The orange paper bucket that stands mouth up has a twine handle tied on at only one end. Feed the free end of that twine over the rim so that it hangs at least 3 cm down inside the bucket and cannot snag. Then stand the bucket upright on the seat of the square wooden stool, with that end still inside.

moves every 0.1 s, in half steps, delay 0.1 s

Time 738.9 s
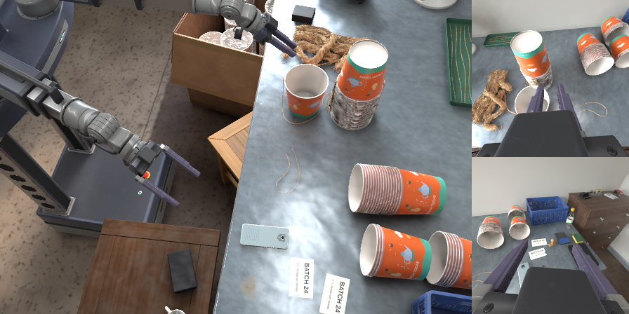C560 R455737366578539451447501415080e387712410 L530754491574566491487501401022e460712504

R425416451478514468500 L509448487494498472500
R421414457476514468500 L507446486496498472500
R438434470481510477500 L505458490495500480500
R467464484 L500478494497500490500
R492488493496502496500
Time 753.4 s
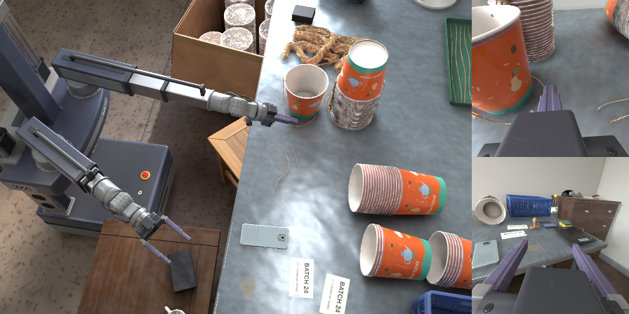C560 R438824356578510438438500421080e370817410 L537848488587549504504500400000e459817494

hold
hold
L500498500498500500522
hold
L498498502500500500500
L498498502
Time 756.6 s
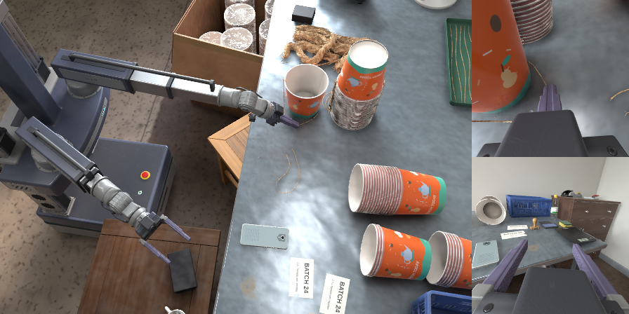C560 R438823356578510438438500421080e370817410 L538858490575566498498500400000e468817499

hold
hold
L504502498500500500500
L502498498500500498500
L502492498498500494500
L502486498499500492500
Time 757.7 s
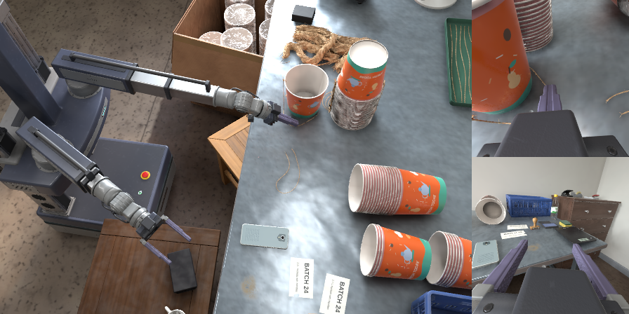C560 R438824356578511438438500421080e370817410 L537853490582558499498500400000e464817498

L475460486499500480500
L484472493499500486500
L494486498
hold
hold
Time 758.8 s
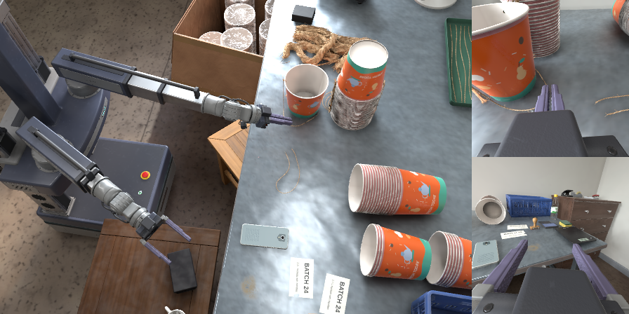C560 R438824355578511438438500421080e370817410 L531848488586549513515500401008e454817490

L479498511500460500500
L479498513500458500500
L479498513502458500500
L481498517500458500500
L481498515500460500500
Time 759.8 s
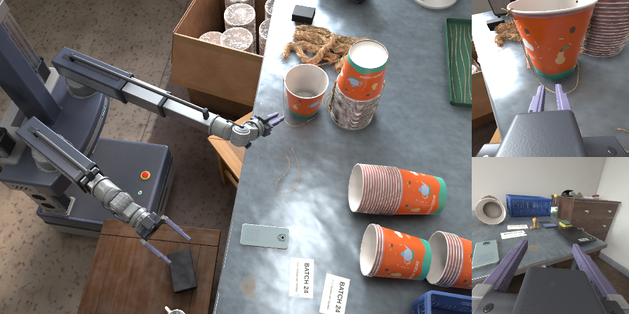C560 R438824355578511438438500421080e370817410 L521847496558548566576499435018e463817466

L495500522500458502500
L497498522500458502500
L499498522500460500500
L501498522500460500500
L503498522500462500500
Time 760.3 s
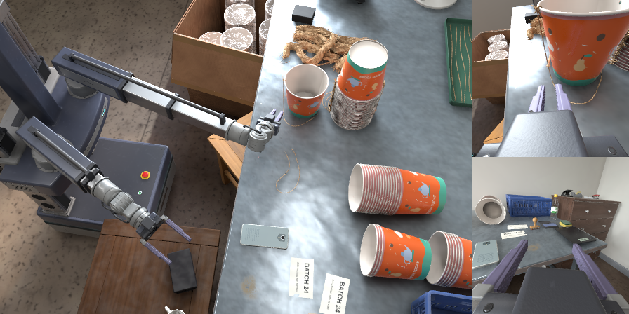C560 R438824355578511438438500421080e370817410 L520847501531548582594500465018e478817461

L501498514500474500500
hold
hold
hold
hold
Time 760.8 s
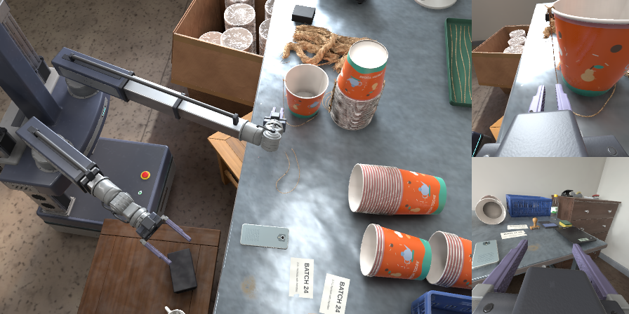C560 R438824355578511438438500421080e370817410 L520848503515548586598500483018e488817461

L517520521488502503500
L532540538478504505500
L528542538478504505500
L511528519484502503500
L501520510488500501500
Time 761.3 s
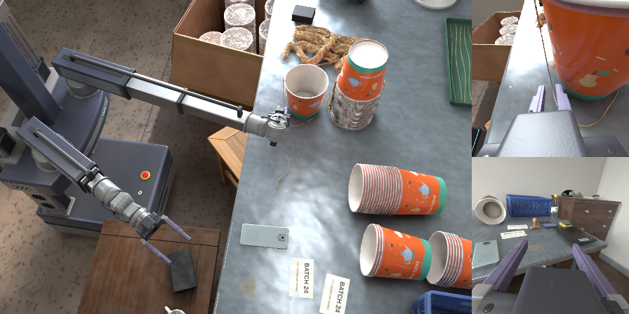C560 R438824356578511438438500421080e370817410 L525854509516559579598500480018e492817469

L501518510488500501500
L501518510488500501500
L499516508490500501500
L500510504494500502500
hold
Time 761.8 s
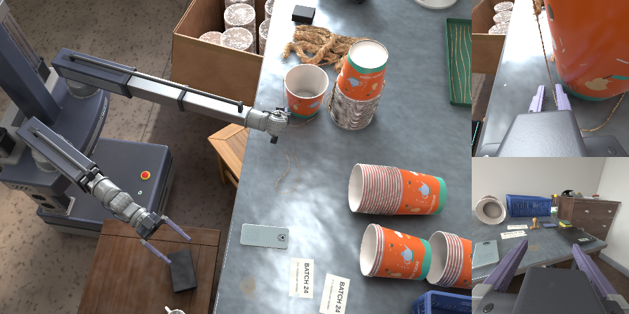C560 R438824355578510438438500421080e370817410 L525858511515566574598499481017e492817474

L500504502
hold
hold
L500504502498500500482
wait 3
L502504502
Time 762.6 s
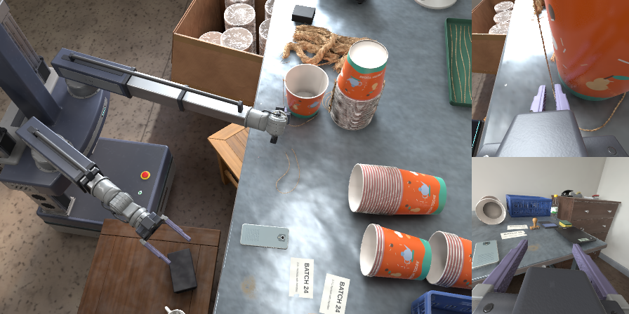C560 R438824355578510438438500421080e370817410 L525858511514566574598500481010e493817474

hold
hold
hold
hold
hold
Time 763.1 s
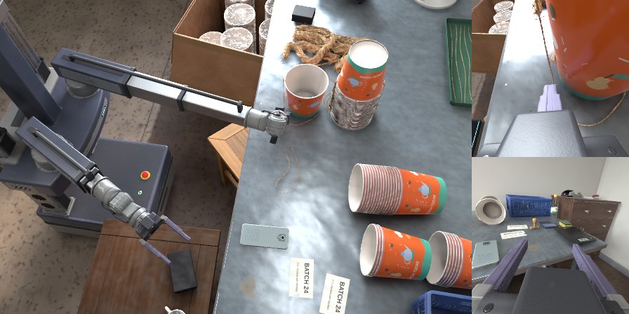C560 R438824355578510438438500421080e370817410 L524858511515566574598500481000e492817474

hold
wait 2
L502496502504500500500
L500486500508500499500
L496476496514500497500
L493470489514502495500
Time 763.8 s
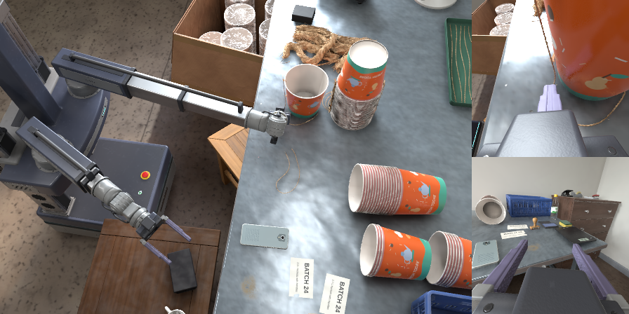C560 R438824356578511438438500421080e370817410 L525858511515564575598500481000e492817473

L496466474516510495500
L497464460518518495500
L497460450520522495500
L497462452518520495500
L498474468512512497500
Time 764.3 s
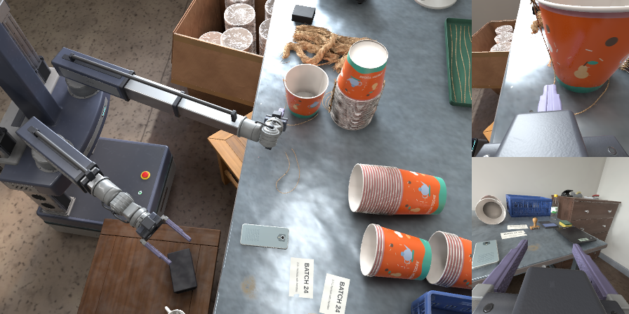C560 R438824355578511438438500421080e370817410 L524850503525552582596500471000e485817463

hold
L500496500
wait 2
R500496502 L500496502
R500488502e500492500 L500488502e498492500
R500478500e500480500 L500478500e498480500
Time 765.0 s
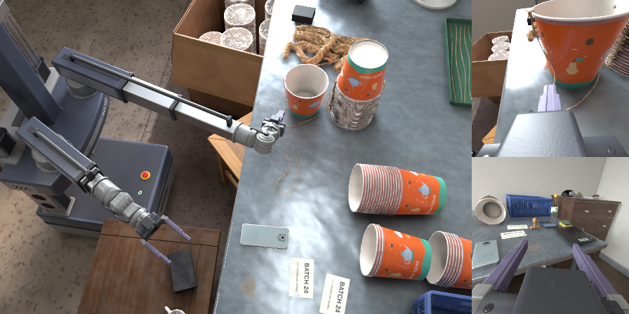C560 R438824356578510438438500421080e370817410 L524847499530547583594500466000e483817459

R498466500e500468498 L500466500e498468500
R498458500e500460500 L498456500e496460500
R500448502e500454500 L498448502e496454500
R500438502e500452500 L498438502e496452498
R500436502e500452500 L500438502e496452498
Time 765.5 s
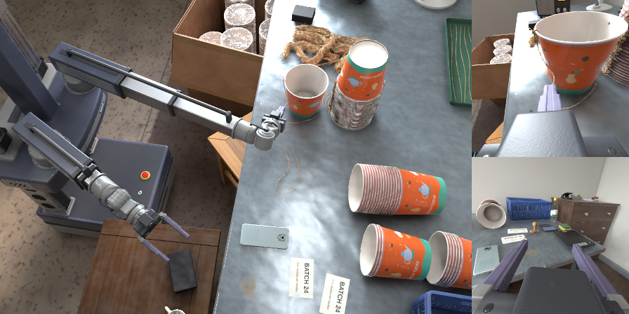C560 R438816355578510438438500421080e370809410 L524838499530547583594500466000e483809459

R498440502e498452500 L500440500e498452498
R498446502e500452500 L500444500e498452500
R500448500e500452500 L500446500e498452500
R500444500e500452500 L500444502e498452500
R500444502e500454500 L500444502e496454500
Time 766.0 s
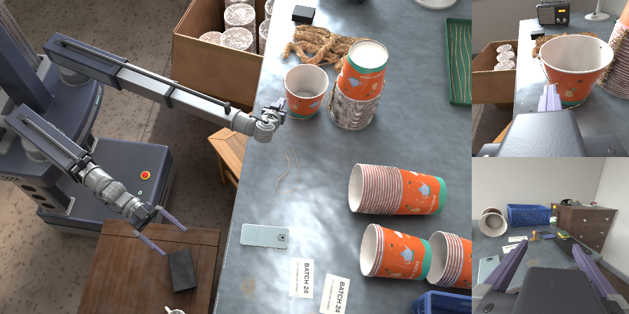C560 R438802355578509438438500421080e370796410 L524825499530545584594500466000e483796458

R498444502e498452500 L498444502e496452502
R500446502e500452500 L498446502e496452500
R500448500e500454500 L500446502e498454500
R500444502e500452500 L500444500e498452500
R498446502e498452500 L500446500e498452500
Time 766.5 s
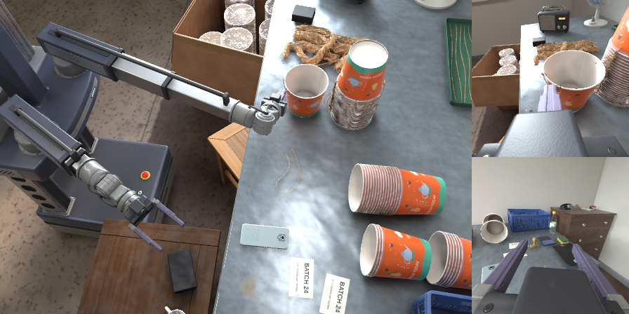C560 R438790355578509438438500421080e370784410 L524812499530545584594500466000e482784458

R498446502e498454500 L498446502e498454500
R500446500e500452500 L500446502e498452502
R500446500e500452500 L500444502e498452500
R500444502e500452500 L500444500e498452500
R498446502e498452500 L498444502e496452500
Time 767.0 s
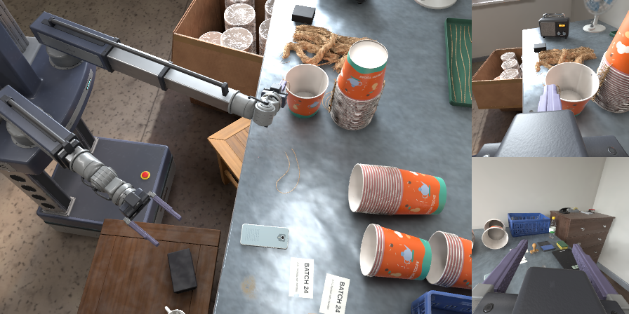C560 R438777355578509438438500421080e370771410 L524800499530545584594500466000e483771458

R498448502e500452500 L498448502e498452502
R498458502e500452500 L500456502e498452504
R500468502e500464500 L500468502e500464504
R500482502e500482500 L500482502e498482502
hold
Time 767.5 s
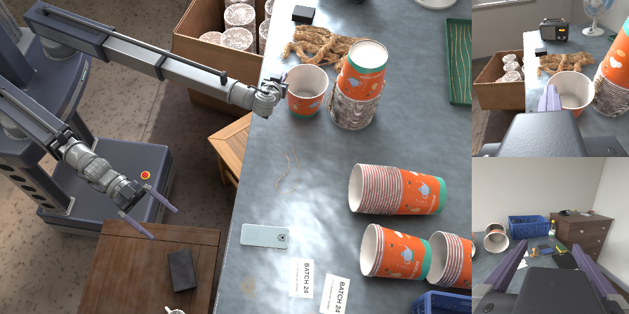C560 R438766356578510438438500421080e370760410 L524789499530547583594500466000e483760459

hold
hold
hold
hold
hold
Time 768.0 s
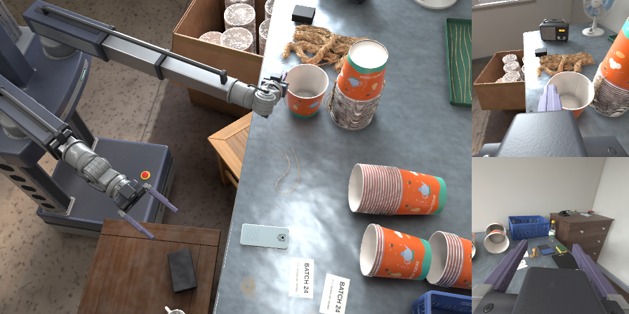C560 R438766356578510438438500421080e370759410 L524789499530547583594500466000e483759459

hold
hold
hold
hold
hold
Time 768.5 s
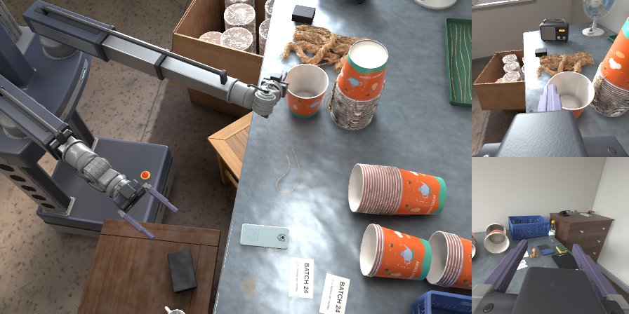C560 R438766356578510438438500421080e370759410 L524789499530547583594500466000e483759459

hold
hold
hold
hold
hold
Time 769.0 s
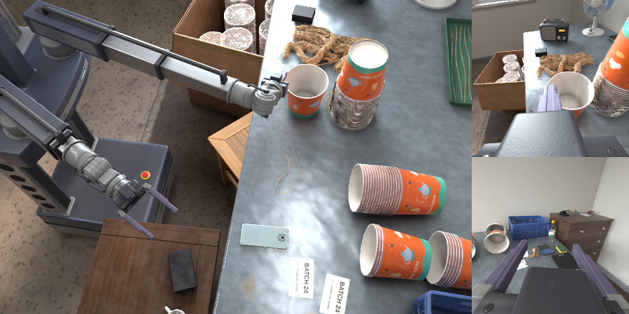C560 R438766356578510438438500421080e370759410 L524789499530547583594500466000e483759459

hold
hold
hold
hold
hold
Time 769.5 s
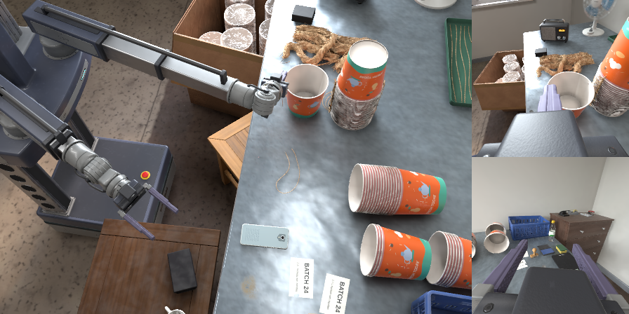C560 R438766356578510438438500421080e370759410 L524789499530547583594500466000e483759459

hold
hold
hold
hold
L515512487492502501500
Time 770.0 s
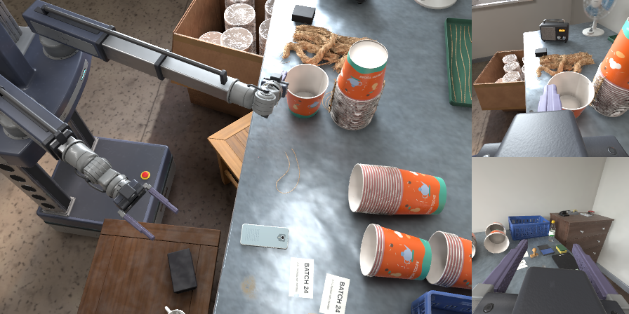C560 R438766356578510438438500421080e370759410 L524789499530547583594500466000e483759459

L532528472486502505500
L546536471480502507500
L549536479479504509500
L553534491480506507500
L552530501482506507500
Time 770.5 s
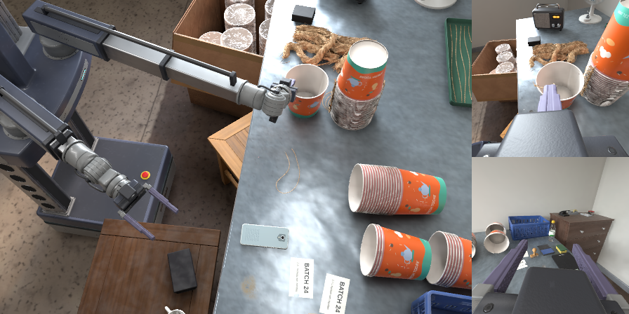C560 R438766355578510438438500421080e370759410 L532795494529557577593500464000e491759457

L549518521488508505500
L540504537496510502500
L529490552502510498500
L520484557506508496500
L514482563508508497500
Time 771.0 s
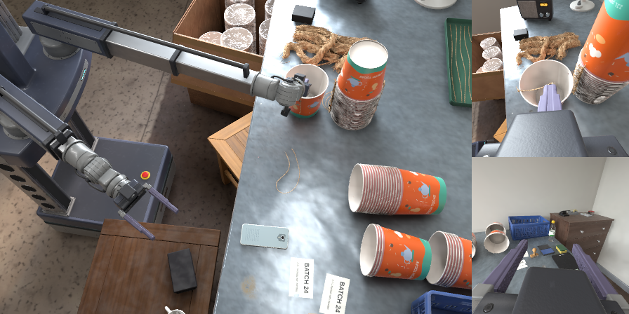C560 R438766356578510438438500421080e370759410 L543799500533563570591500458000e499759466

L510482565508508497500
L506484565506508496500
L504486566504506496500
L500490564502508496500
L498492564502508498500
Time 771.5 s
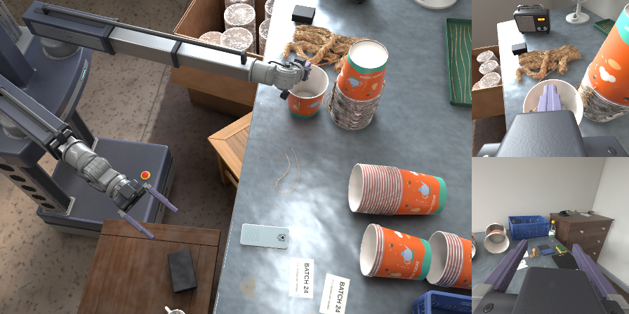C560 R438766356578510438438500421080e370759410 L546796515539558572588500452000e498759479

L494496564500508500500
L492500562500508502500
L488502561498508502500
L486504559496508502500
L482506561496510502500
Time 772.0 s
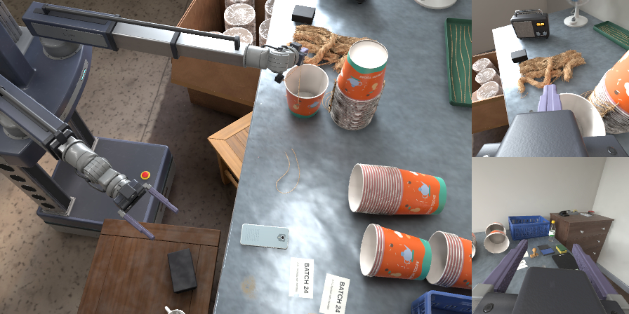C560 R438766356578510438438500421080e370759410 L544796531544558569584500446000e493759495

L478510559494510504500
L476514557492510505500
L479514551492510505500
L486508533
L493502514
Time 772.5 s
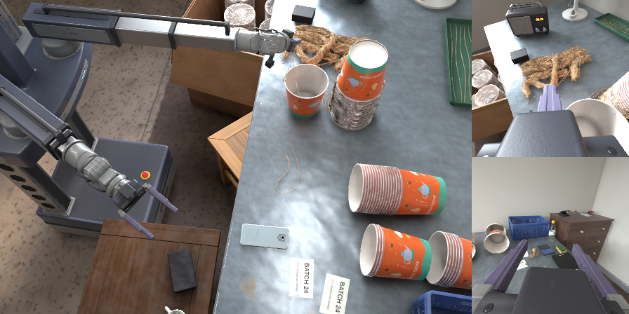C560 R438766356578510438438500421080e370759410 L539799545547563561579500439000e485759512

hold
hold
hold
L505496486500516500500
L510494471502530498500
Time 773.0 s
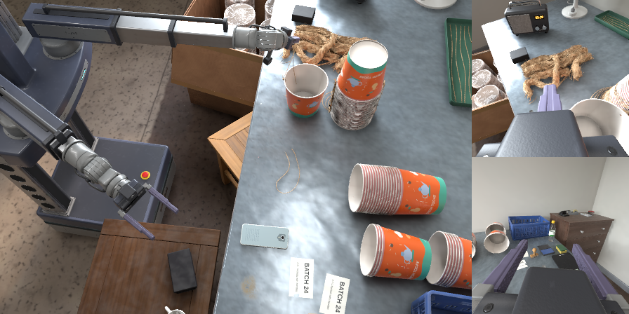C560 R438766356578510438438500421080e370759410 L539799547548564560578500438000e484759514

L511492461502538498500
L513492459502540498500
L515492461502540498500
L515492461502540496500
L515492461500538496500
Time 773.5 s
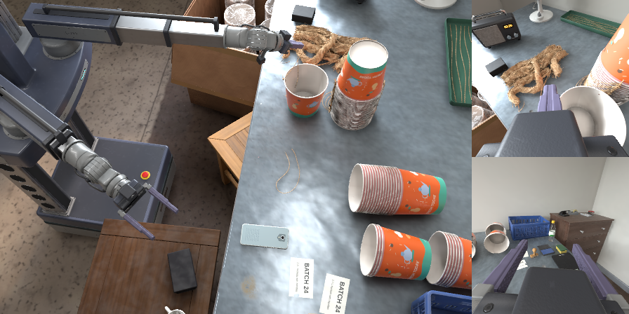C560 R438766356578510438438500421080e370759410 L542798537566562543554500416000e477759515

L513492461500538498500
L512494463500538498500
L513494461500540498500
L513492461500540498500
L513492461500540496500
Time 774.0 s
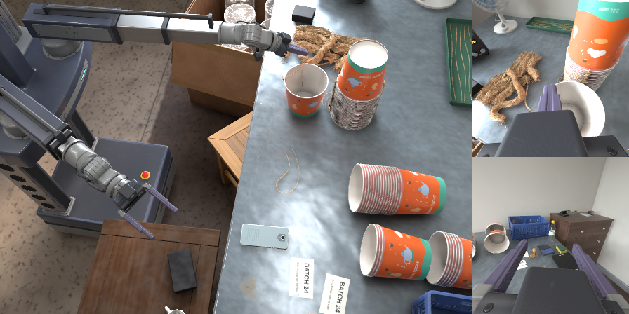C560 R438766356578510438438500421080e370759410 L546797527578560518523500403000e472759519

L513492461500538496500
L513492461500538496500
L513492461500540496500
L512492465500538498500
L508494476500524498500
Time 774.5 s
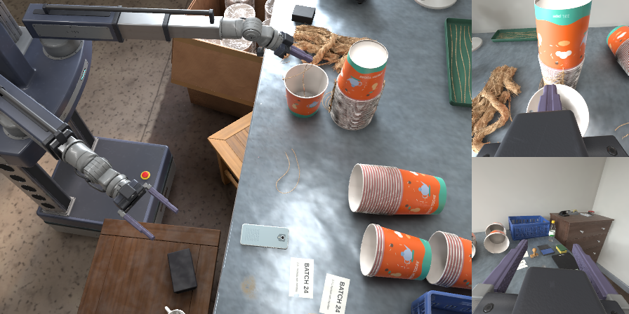C560 R438766356578510438438500421080e370759410 L549795517581558492490500401000e473759524

hold
L498496498498502500500
L498498500498502500500
L500498502
hold
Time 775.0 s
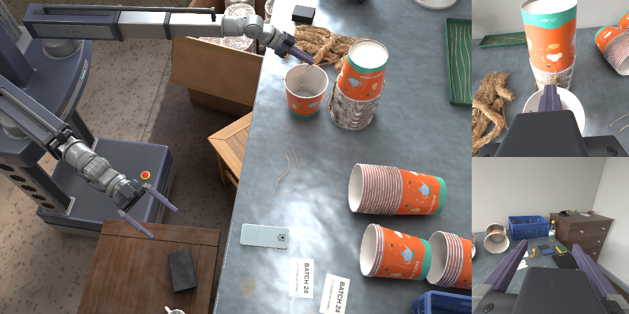C560 R438766356578510438438500421080e370759410 L550795515581557485482500402000e474759527

hold
hold
hold
hold
hold
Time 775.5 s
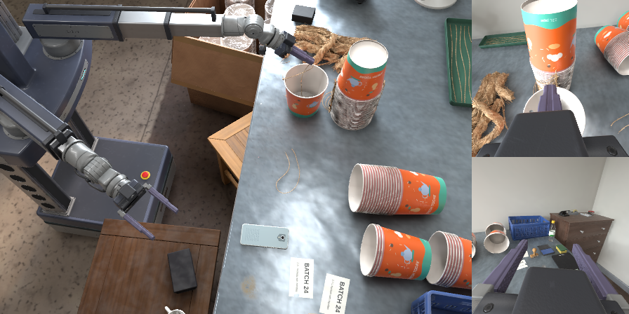C560 R438766356578510438438500421080e370759410 L550795515581557485482500402000e474759527

hold
hold
hold
hold
hold
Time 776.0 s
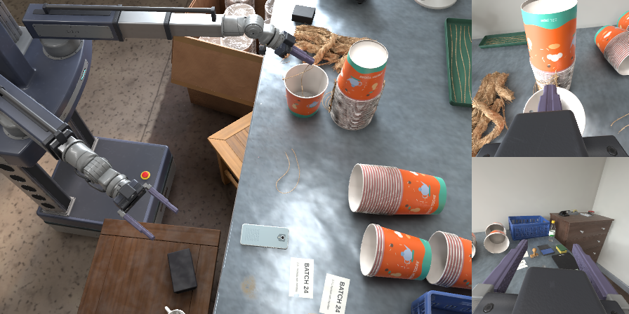C560 R438766356578510438438500421080e370759410 L550795515581557485482500402000e474759527

hold
hold
hold
hold
hold
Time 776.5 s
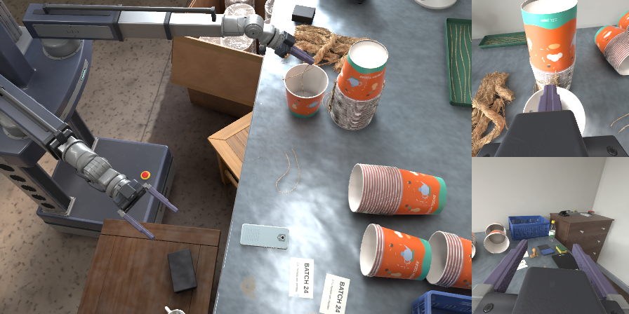C560 R438766356578510438438500421080e370759410 L550795515581557485482500402000e474759527

hold
hold
hold
R500502500 L498502500
R500514500e500516500 L498514500e500516498
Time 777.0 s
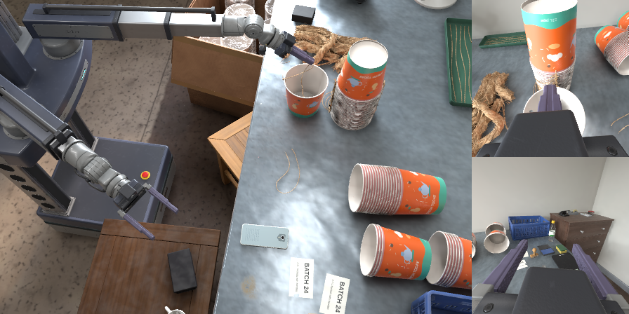C560 R438766356578510438438500421080e370759410 L550795515581557485482500402000e474759527

R500530500e500530500 L500530500e500530498
R498544500e500542500 L500544500e502542498
R498556500e500548500 L500556502e504548498
R498558500e500548500 L498558502e504548498
R500556502e500548500 L500556502e504548498
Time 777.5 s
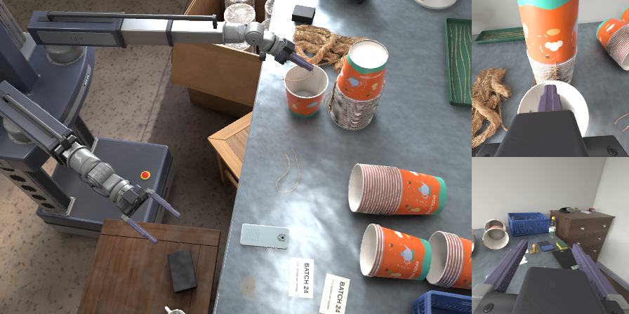C560 R438776355578511438438500421080e370767410 L550805515580558485482500402000e474767527

R500554502e500548500 L500554500e504548498
R500552502e500548500 L500552500e502548498
R500552500e500548498 L498552500e500548498
R498550500e500546500 L498550500e500546498
R498542500e498548500 L500544500e498548500
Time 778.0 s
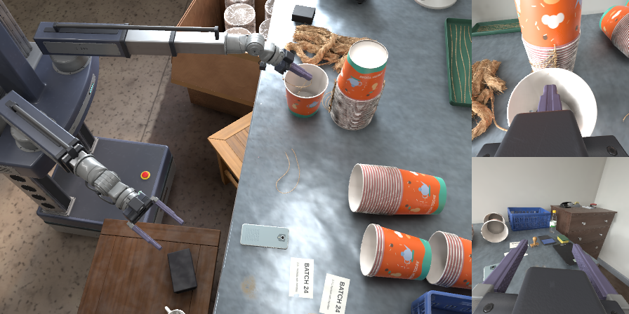C560 R438789356578512439438500421080e370780410 L550818515580559485482500402000e475780527

R498528500e498538500 L500530502e496538500
R500512500
hold
hold
hold
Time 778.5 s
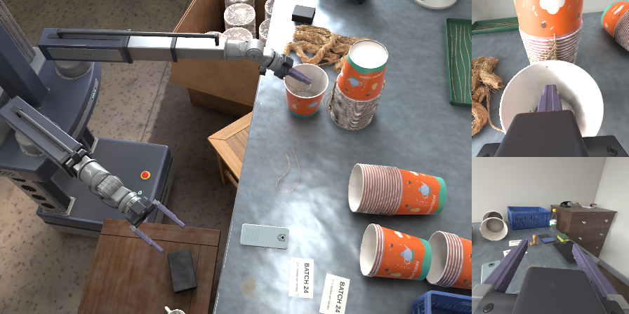C560 R438794355578510438438500421080e370787410 L550823515581557485482500402000e474787527

hold
L500498500500500500536
hold
hold
hold
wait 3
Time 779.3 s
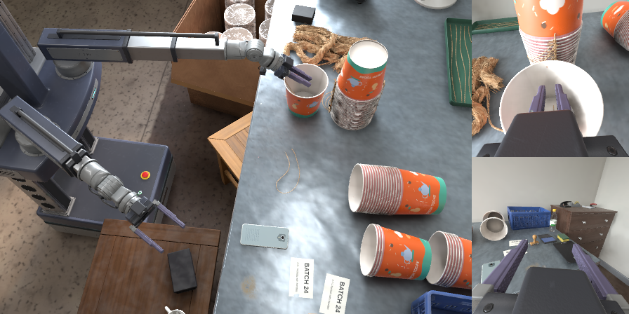C560 R438794356578510438438500421080e370787410 L550823515581557485482500402021e474787527

hold
hold
hold
L500494504496500498500
L505478514486498493500
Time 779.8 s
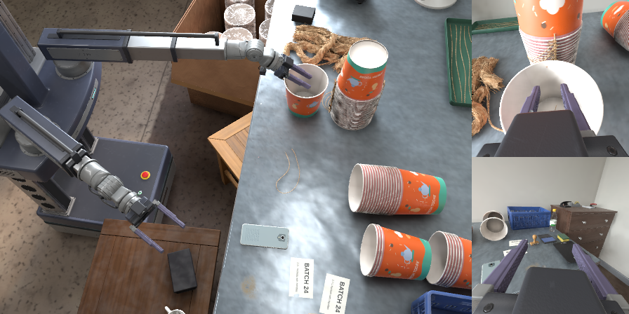C560 R438794355578510438438500421080e370787410 L550823515581557485482500402036e474787527

L510462529475496486500
L513454541471496484500
L515454553471498484500
L517460571477498486500
L519472581483500491500
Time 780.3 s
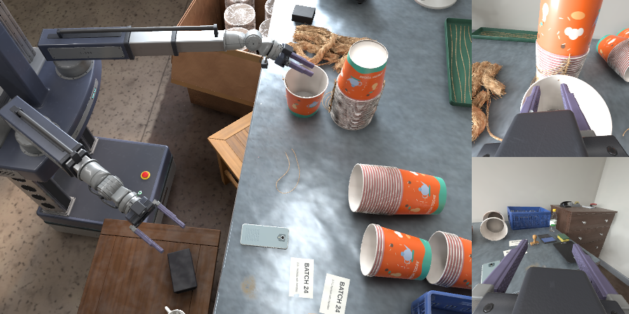C560 R438794355578510438438500421080e370787410 L553815524587543477483481403036e473787538

L514496561490502501500
L508520531497504514500
L504538506503504520500
L502544496504506524500
L498540494505506522500
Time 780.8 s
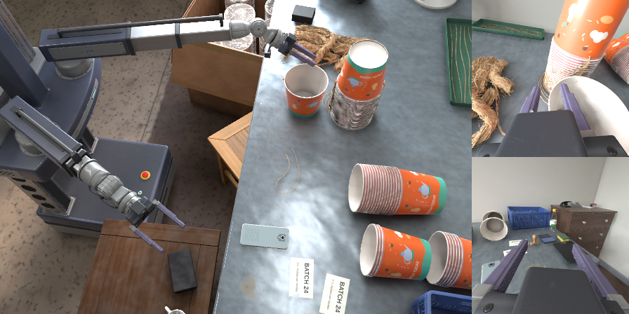C560 R438794356578510438438500421080e370787410 L555818535583548473483475405036e478787551

L496534496503506520500
L494530496503504518500
L496524498503504516500
L496514498
L498504500
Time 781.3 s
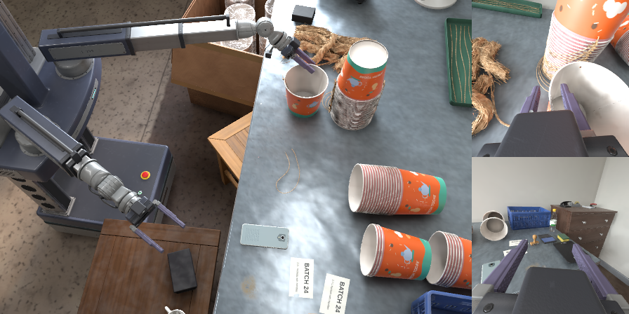C560 R438794356578510438438500421080e370787410 L555826534573561470483475405036e484787551

hold
L500498500500500500464
hold
hold
hold
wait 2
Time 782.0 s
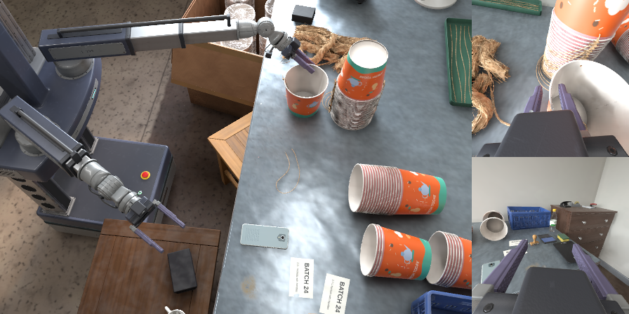C560 R438794356578510438438500421080e370787410 L555826534573562470483475405024e484787551

hold
hold
hold
hold
hold
